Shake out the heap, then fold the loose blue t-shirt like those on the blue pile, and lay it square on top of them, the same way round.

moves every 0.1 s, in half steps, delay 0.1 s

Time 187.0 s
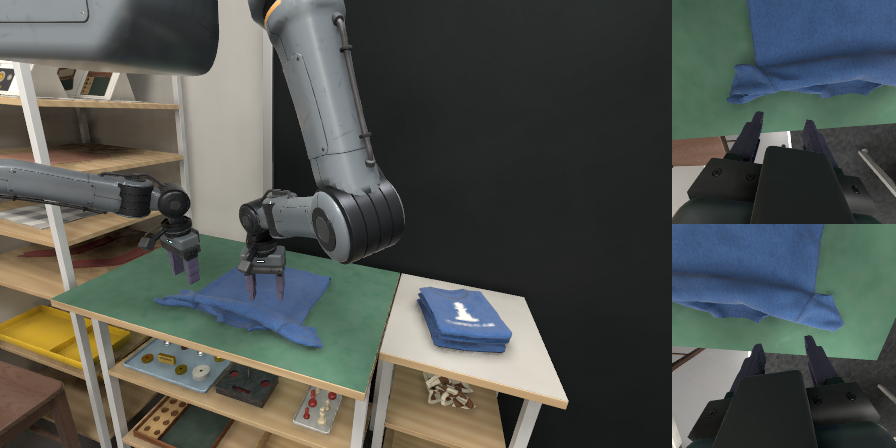C519 R466609426505599510600496497057e509528348 L411609444502599510584504446057e339529388

R460560527489522508493 L533560509487478500493
R467548522493518505500 L527546509490484502500
R478532514495512502500 L521532503493490501500
R488516506 L508516502
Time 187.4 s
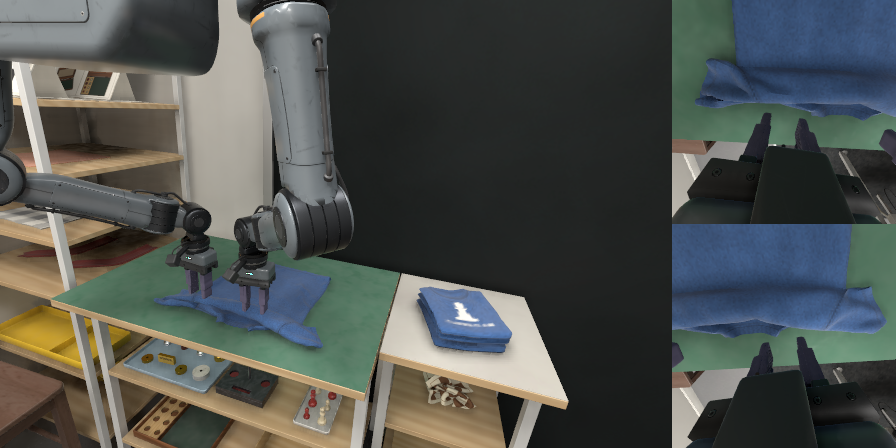C519 R457622431500600501598500481037e495533357 L418622446500600501592501460036e355533390

L502504501500498500500
hold
hold
R500522496 L499522493
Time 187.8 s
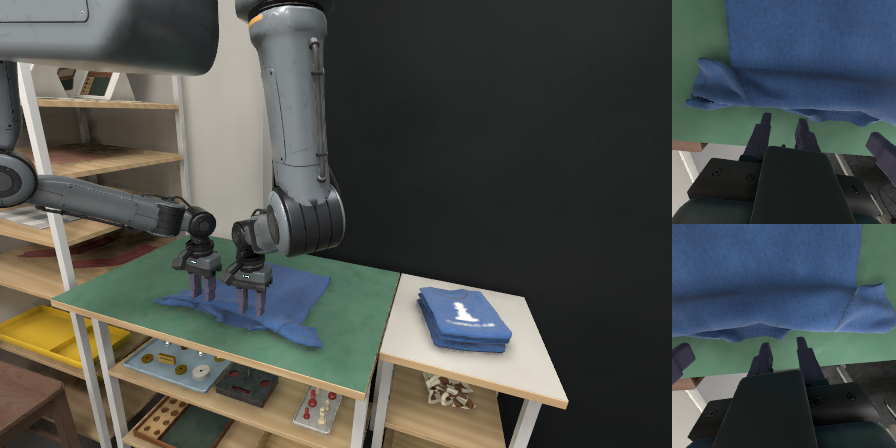C519 R456624432500600500598500479037e494533359 L419624446500600500593500462036e357533391

R497542492499500502500 L500544487
R497542492e501500521 L502542487
R498532499 L503532495
R503524504 L504524502
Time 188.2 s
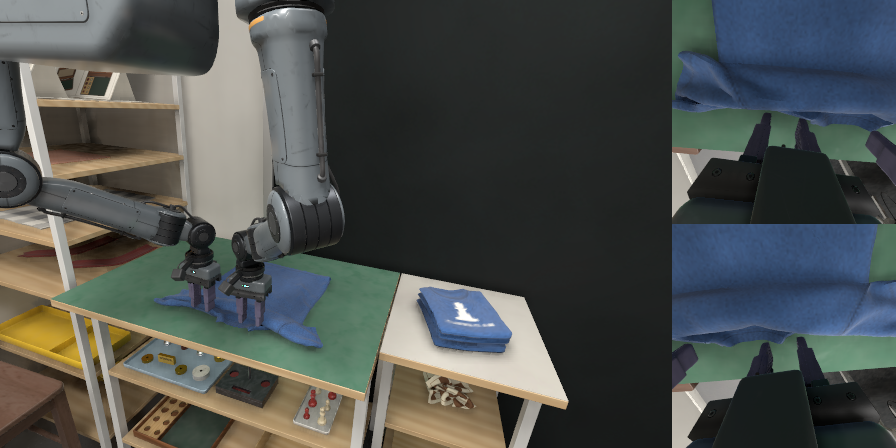C519 R455631431500600500598500479037e494533362 L419631444500600500593500462036e359533392

R501516507 L504516506
R501510512 L506510512
R504506515 L506506516
R504504511 L504502511
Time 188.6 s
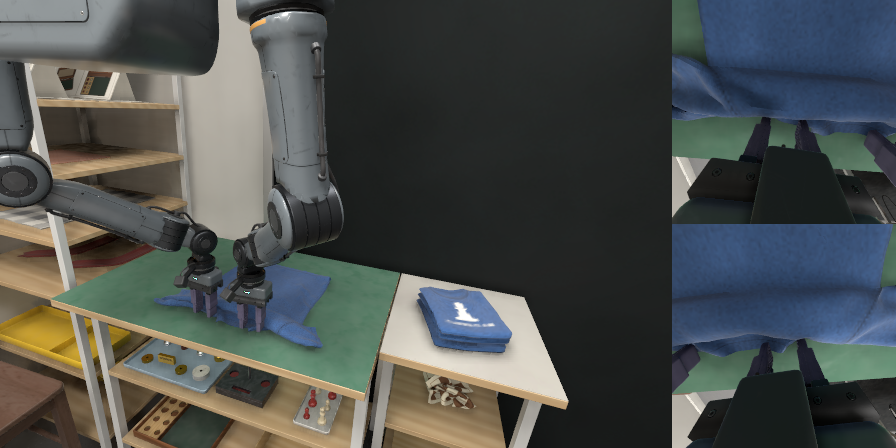C519 R455636432500600500598500479037e493533366 L420636445500600500593500462036e362534394

hold
hold
hold
hold
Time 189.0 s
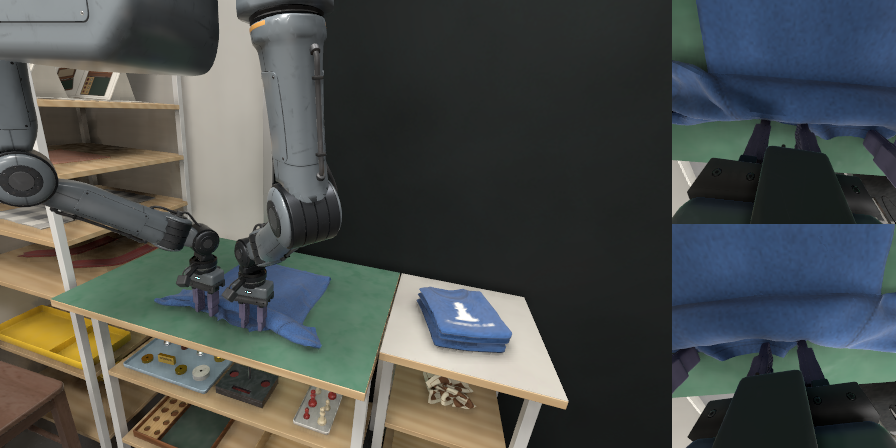C519 R456636434500600500598500479037e492533367 L420636447500600500593500462036e363534395

L500502500
R500504500 L500504500
R500506500 L502504501
R500506500 L502504501
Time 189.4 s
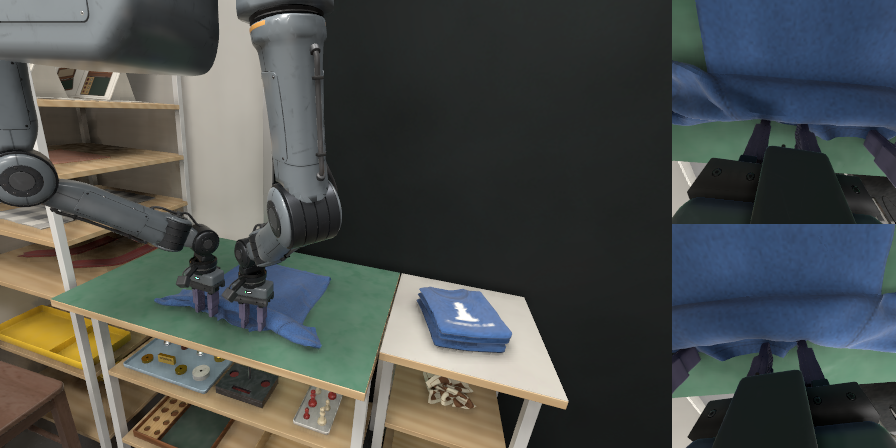C519 R456636434500600500598500479037e492533367 L420636447500600500593500462036e363534396

R500506500 L500504500
L500504500
R500500500500500500490 L500502500500500500490
R500502500500500500490 L500502500500500500490
